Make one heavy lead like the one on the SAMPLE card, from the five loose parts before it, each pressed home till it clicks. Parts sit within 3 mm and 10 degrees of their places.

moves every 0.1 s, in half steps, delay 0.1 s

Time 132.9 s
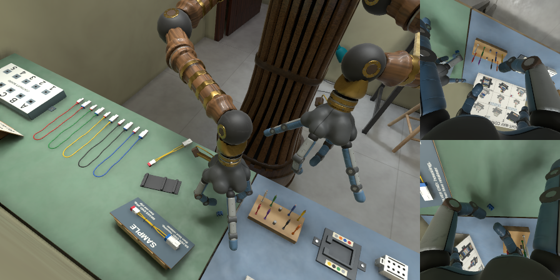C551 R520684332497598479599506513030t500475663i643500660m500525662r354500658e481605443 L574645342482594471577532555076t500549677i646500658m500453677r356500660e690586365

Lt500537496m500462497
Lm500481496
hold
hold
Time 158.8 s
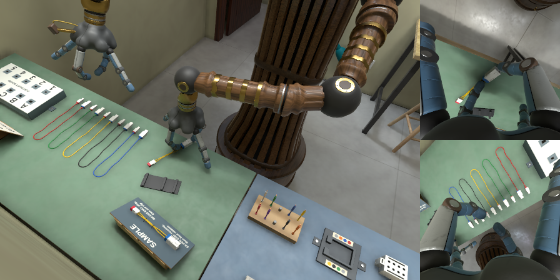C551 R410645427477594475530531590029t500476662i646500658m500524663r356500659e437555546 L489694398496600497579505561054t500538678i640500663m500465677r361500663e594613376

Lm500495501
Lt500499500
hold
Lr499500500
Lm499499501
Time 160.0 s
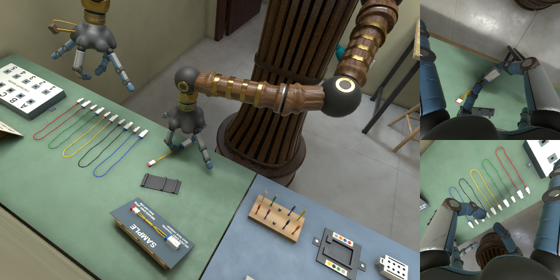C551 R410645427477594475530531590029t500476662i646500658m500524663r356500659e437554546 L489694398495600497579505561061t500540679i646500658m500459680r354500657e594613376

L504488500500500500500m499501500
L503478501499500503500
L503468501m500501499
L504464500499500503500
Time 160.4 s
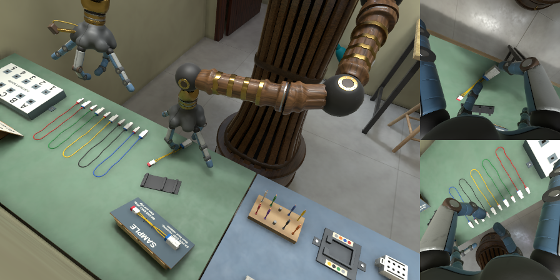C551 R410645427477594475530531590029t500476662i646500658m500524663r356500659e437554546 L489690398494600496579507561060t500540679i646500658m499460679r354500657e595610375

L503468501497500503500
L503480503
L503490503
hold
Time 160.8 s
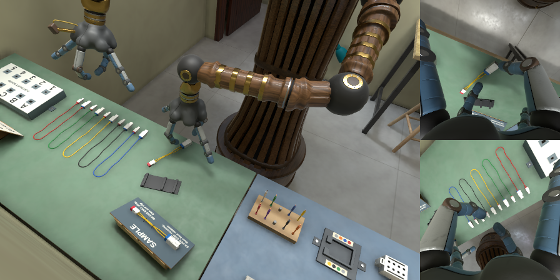C551 R410645427477594475530531590029t500476662i646500658m500524663r356500659e437555546 L490685398493600495579509561060t500540679i646500658m500460679r354500657e595608374

hold
hold
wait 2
L503476501
L502452499e494472496
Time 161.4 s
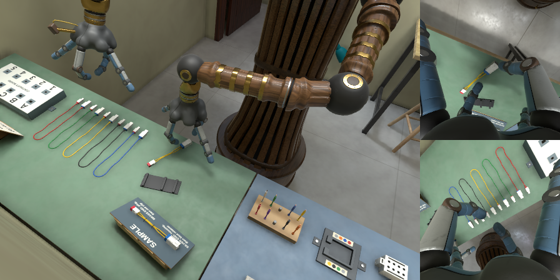C551 R410645427477594475530531590029t500476662i646500658m500524663r356500659e437555546 L490683398493600495579509561060t500540679i646500658m500460679r354500657e595608374

L509426496e498456490
L519412490498500501500
L542420476496500502500
L563440460496500502500
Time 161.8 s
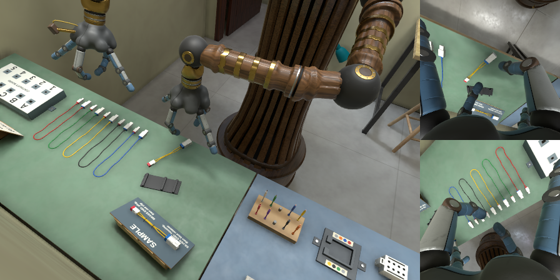C551 R410645427477594475530531590029t500476662i646500658m500524663r356500659e437555546 L492668396492599494579510560060t500540679i646500658m500460679r354500657e597600371

L580462448494500502500e577482465
L585474444494500502500e582484467
L586478446494500501500e583486471
L586480446494500501500e581488476
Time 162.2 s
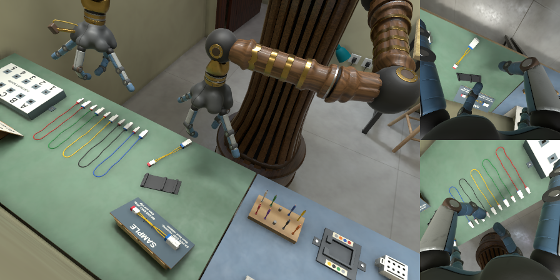C551 R410645427477594475530531590029t500476662i646500658m500524663r356500659e437555546 L511660383489599489579515560060t500540679i646500658m500460679r354500657e619595362

L586480446492500501500e589492479
L588480445492500501500e589492484
L586482446494500502500e589490488
L585480444494498502500e590488492
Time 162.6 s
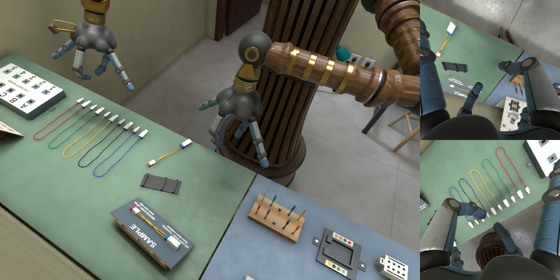C551 R410645427477594475530531590029t500476662i646500658m500524663r356500659e437555547 L529656371487598483579520558060t500540679i646500658m500460679r354500657e640592358

L586480446494498501500e592488496
L586480446494500501500e590490501
L586480446492500501500e589492505
L586480446493498503500e593492510
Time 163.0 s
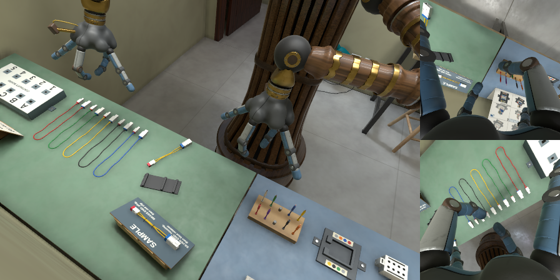C551 R410645427477594475530531590029t500476662i646500658m500524663r356500659e437555547 L548651359485596478578525557060t500540679i646500658m500460679r354500657e661590358

L586480446494498502500e589492514
L583478445494500501500e586494518
L577482452492500501500e580496520
L571486457494500502500e572494521
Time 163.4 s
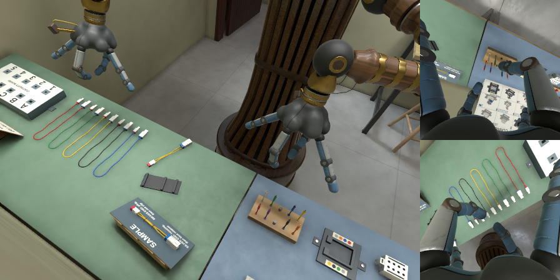C551 R410645427477594475530531590029t500476662i646500658m500524663r356500659e437554547 L563648348483595474577529556060t500540679i646500658m500460679r354500657e677589361

L555488466496500502500
L537488475
L519494490497498499500
L507498497
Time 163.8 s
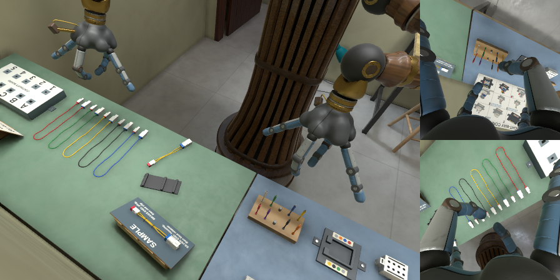C551 R410645427476594475530531590029t500476662i646500658m500524663r356500659e437555547 L574645341482594471577531556060t500540679i646500658m500460679r354500657e690588365

hold
hold
hold
hold
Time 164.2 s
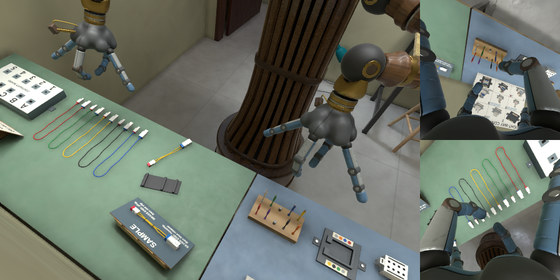C551 R410645427477594475530531590029t500476662i646500658m500524663r356500659e437555546 L574645341483594471577531556060t500540679i646500658m500460679r354500657e690588365

hold
hold
hold
hold
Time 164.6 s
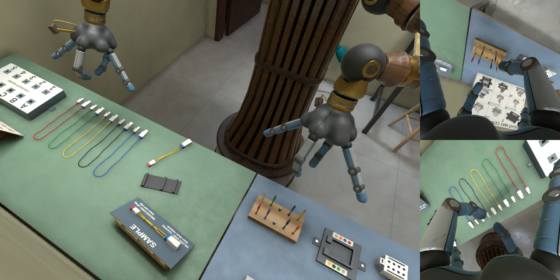C551 R410645427477594475530531590029t500476662i646500658m500524663r356500659e437555546 L574645341483594471577531556060t500540679i646500658m500460679r354500657e690588365

hold
hold
hold
hold
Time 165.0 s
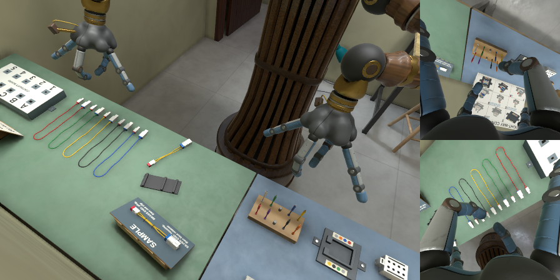C551 R410645427477594475530531590029t500476662i646500658m500524663r356500659e437555546 L574645341483594471577531556060t500540679i646500658m500460679r354500657e690588365

done
